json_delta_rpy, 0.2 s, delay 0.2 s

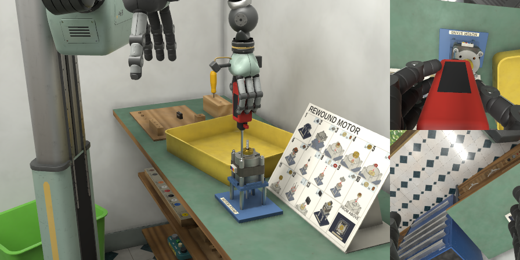R 362 -560 1349, 0 0 -100, 0 100 0, 126, tips 0 -75 145, 23 74 147, 0 74 147, -23 74 147. L 466 -62 1125, -1 -1 -100, -54 84 0, 35, tips 0 26 144, 23 -24 146, 0 -27 146, -23 -24 146. Base. Camera 628 -1426 1528, -20 92 -32, 98 20 -3

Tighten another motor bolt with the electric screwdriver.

{"left": {"grip": 0.16}}
